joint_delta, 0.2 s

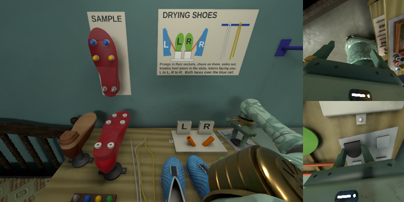R joints 135 132 -99 71 107 -120 -64, 71 -754 789, -1 1 -100, 70 -72 -1, 45. L joints 83 50 -105 141 87 -99 126, 313 177 724, 0 0 -100, 0 -100 0, 110. Torso joints 199. Base. Head -55 25. Camera 183 -76 1265, 52 -74 -42, -82 -57 0

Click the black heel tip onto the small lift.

R498505520518514464526490 L493500499493493506493500 T504 B500500500
